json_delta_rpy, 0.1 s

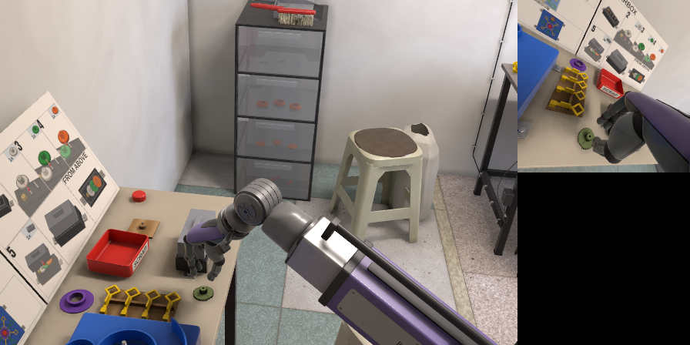R 643 -168 63, 0 0 -100, 96 -28 0, 21, tips 15 29 122, 23 66 123, 6 66 123, -9 32 78, -18 32 70. Base. Camera 316 646 827, 22 -82 -52, -96 -28 3

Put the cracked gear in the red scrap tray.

{}
